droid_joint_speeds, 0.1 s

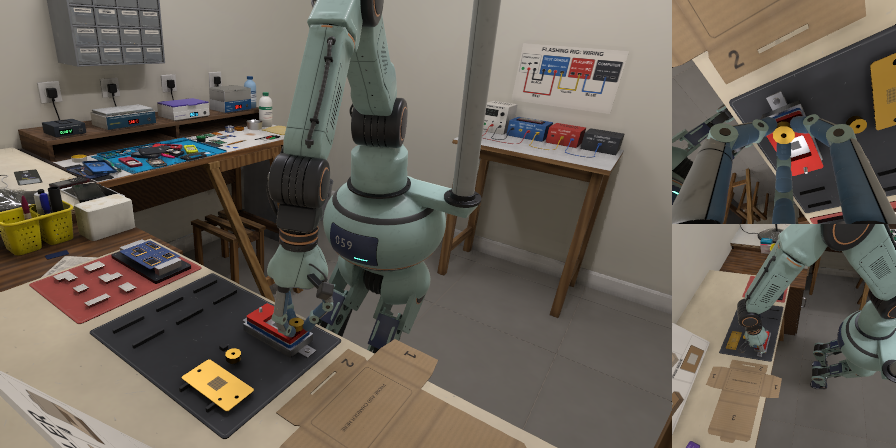R joints -18 32 103 -5 36 75, 450 157 49, 0 0 -100, 59 -80 0, 20, tips 0 -18 146, 15 8 146, -16 9 146. Torso joints 255. Base. Camera 929 559 514, -75 -52 -41, -59 80 6

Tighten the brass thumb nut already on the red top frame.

[0.00, -0.01, -0.01, 0.01, 0.04, 1.99, 0.96, 0.000, 0.000, 0.000, 0.000, 0.000, 0.000, 0.000, 0.000, 0.000, 0.000, 0.000, 0.000, 0.00]
